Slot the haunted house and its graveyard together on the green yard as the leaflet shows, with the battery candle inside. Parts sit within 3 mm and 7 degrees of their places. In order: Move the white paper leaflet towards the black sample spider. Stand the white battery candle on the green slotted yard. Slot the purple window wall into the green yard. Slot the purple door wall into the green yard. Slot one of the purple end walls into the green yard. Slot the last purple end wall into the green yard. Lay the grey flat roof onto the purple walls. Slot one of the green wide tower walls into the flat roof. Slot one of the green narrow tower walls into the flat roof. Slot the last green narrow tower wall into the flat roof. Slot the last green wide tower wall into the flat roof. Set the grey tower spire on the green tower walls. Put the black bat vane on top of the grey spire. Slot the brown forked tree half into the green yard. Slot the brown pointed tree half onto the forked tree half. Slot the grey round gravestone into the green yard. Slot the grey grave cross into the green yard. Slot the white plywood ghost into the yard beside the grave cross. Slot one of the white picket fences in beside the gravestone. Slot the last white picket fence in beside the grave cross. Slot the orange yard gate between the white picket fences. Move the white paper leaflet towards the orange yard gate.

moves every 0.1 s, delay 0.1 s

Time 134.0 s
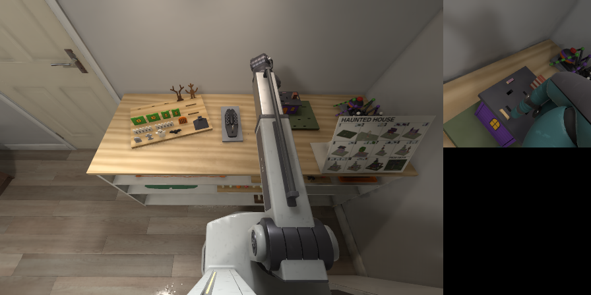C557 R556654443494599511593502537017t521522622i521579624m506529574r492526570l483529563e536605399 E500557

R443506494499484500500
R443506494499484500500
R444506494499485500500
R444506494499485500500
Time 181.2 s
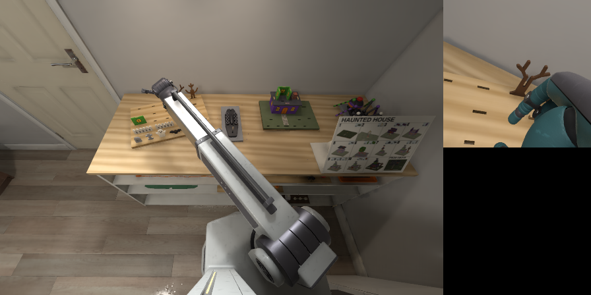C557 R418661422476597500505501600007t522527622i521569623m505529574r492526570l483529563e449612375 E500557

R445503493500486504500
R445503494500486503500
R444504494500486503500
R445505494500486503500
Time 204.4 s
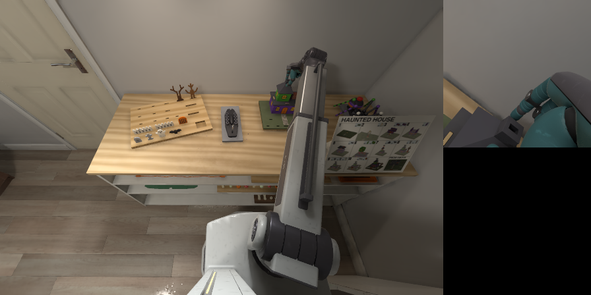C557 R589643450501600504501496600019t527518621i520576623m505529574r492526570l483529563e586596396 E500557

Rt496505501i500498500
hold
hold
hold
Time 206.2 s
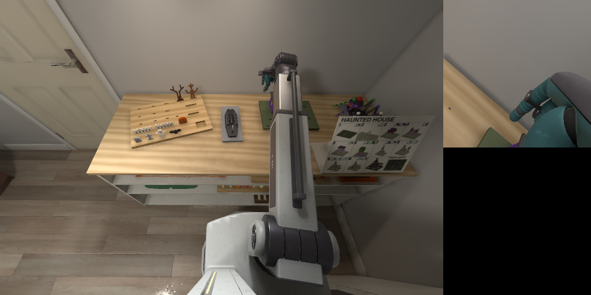C557 R549644437500600503493497600014t521523622i521573623m505529574r492526570l483529563e553597383 E500557

R446515483499497501500
R447516483499497501500
R446516483499497501500
R446515483499497500500
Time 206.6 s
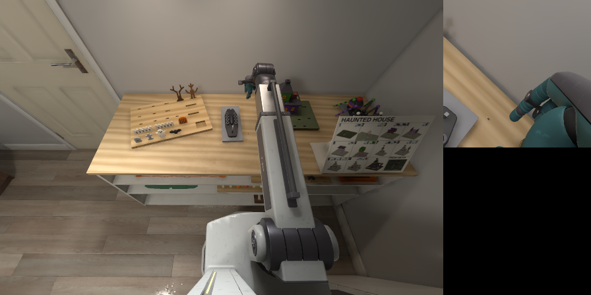C557 R527650429500600503489497599014t521523622i521573623m505529574r492526570l483529563e536602376 E500557

R447515483499496500500
R446515483499496501500
R446515483500497501500
R447515484500497501500
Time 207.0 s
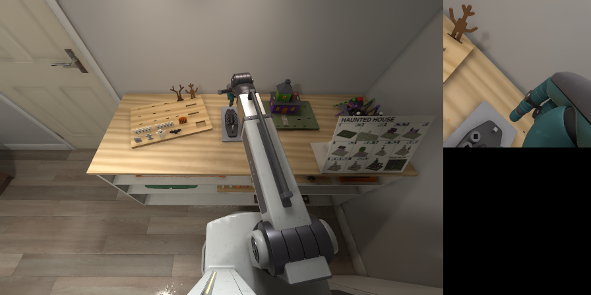C557 R504656422500600502484498599014t521523622i521573623m505529574r492526570l483529563e518607370 E500557

R447516483499496501500
R447515483
R446514483499497500500
R446515483499496500500
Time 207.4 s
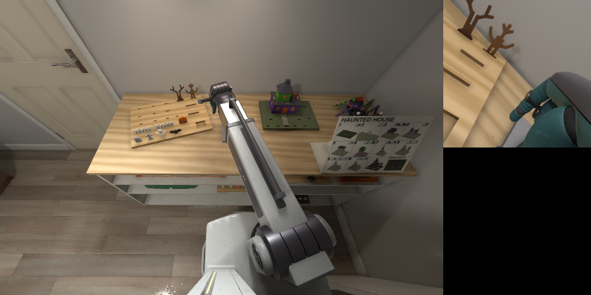C557 R482662415501600501480499598014t521523622i521573623m505529574r492526570l483529563e500612365 E500557

R446515483499496501500
R448515484499497501500
R447515483499497501500
R447515483499497501500
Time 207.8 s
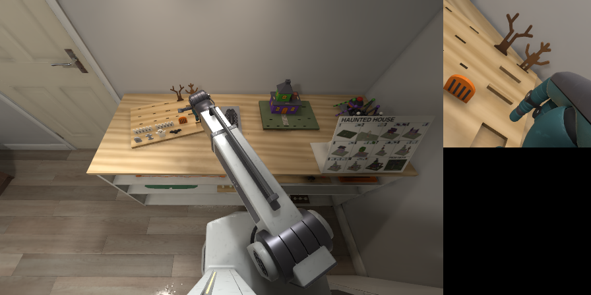C557 R459669407501600500475500597014t521523622i521573623m505529574r492526570l483529563e483617360 E500557

R447514483500497501500
R450514485500497500500
R454514486499497500500
R468514490499497501500
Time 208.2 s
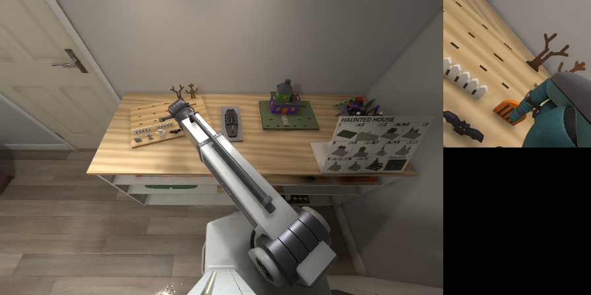C557 R438675400501600500471500596014t521523622i521573623m505529574r492526570l483529563e465622356 E500557

R482515494
R493513498
R498509500
R501505501
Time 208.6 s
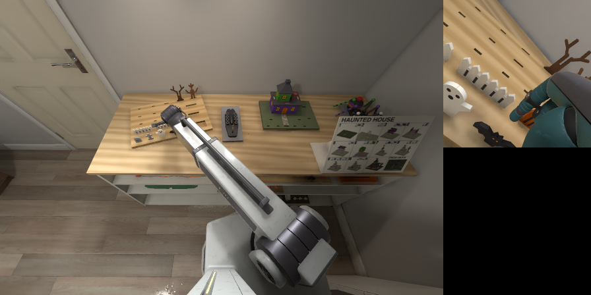C557 R433680399500600500470500595014t521523622i521573623m505529574r492526570l483529563e461627355 E500557

hold
hold
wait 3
R502499500
hold
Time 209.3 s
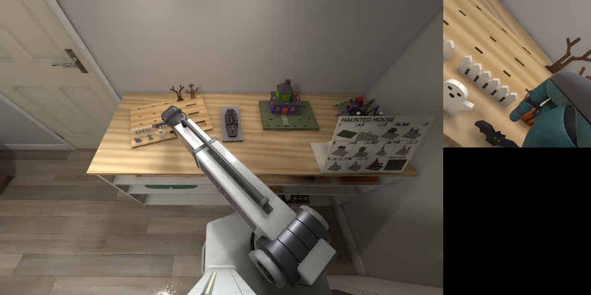C557 R433681399500600500470500595014t521523622i521573623m505529574r492526570l483529563e462627355 E500557

hold
hold
R500509503
R500518505
R500521504
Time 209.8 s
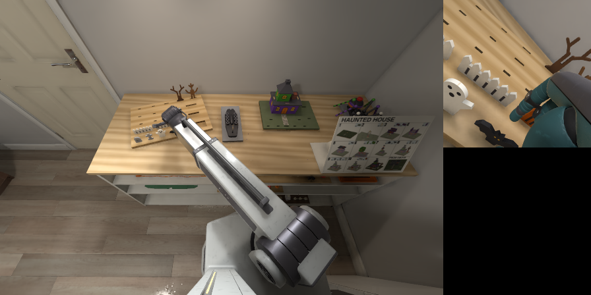C557 R433683399500600500470500595014t521523622i521573623m505529574r492526570l483529563e461630356 E500557

R501517502
R501510500
hold
hold
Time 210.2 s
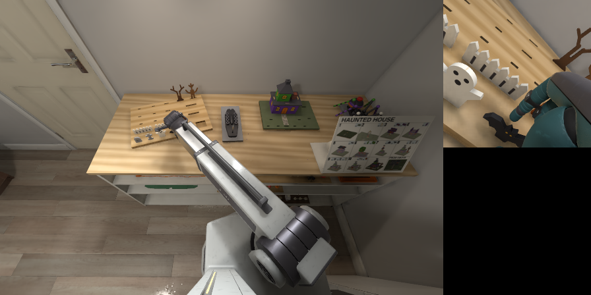C557 R433689399500600500470500595014t521523622i521573623m505529574r492526570l483529563e461634356 E500557

hold
Rt500513500i501495500
R501500501
Rt500513500i501495500
Rt500507500i500495500
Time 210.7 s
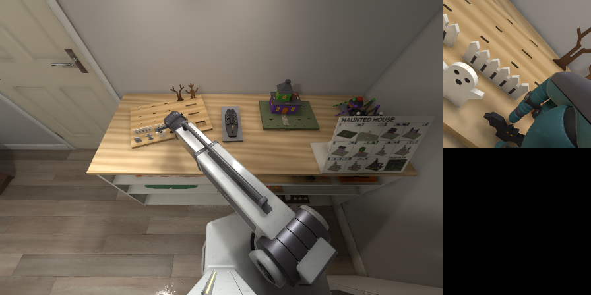C557 R433689399500600500470500595000t521534622i522569623m505529574r492526570l483529563e461634356 E500557

Rt500504500i500495500
Ri500493499
Ri499489498
Ri499489497
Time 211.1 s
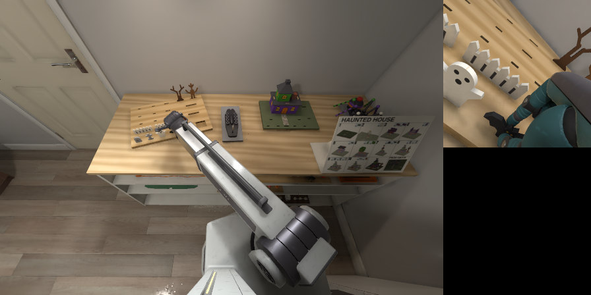C557 R433689399500600500470500595000t521539622i522562623m505529574r492526570l483529563e461634356 E500557

Ri499492498
Ri500491497
Rt500504499i500490496
Rt500506498i499489496
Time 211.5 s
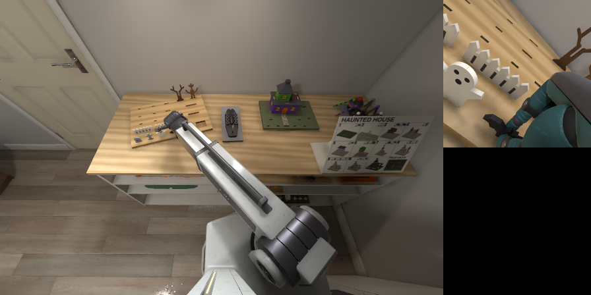C557 R433689400500600500470500595000t521537623i521554621m505529574r492526570l483529563e461634356 E500557

R501499500t500508497
R501495500t500510497i499492497
R501490500t501511496i499489496
R503481501
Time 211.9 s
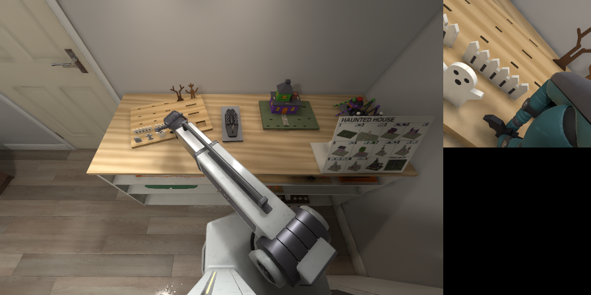C557 R433688399500600500470500595000t520537623i521554621m505529574r492526570l483529563e461633356 E500557

R507474503
R524475508500501500500
R542478514500502500500
R552481517500502500500
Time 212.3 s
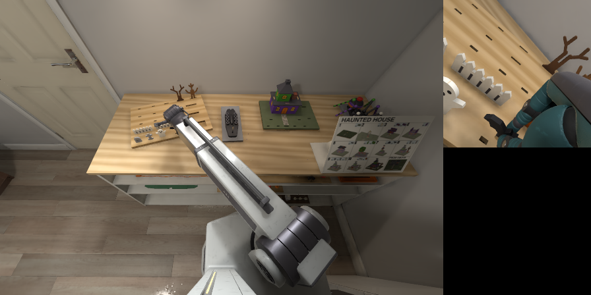C557 R439679402500600500470500596000t521537623i520553621m505529574r492526570l483529563e469624358 E500557

R553482518500502500500
R554483518500502500500
R555482518500502499500
R554481518500502499500
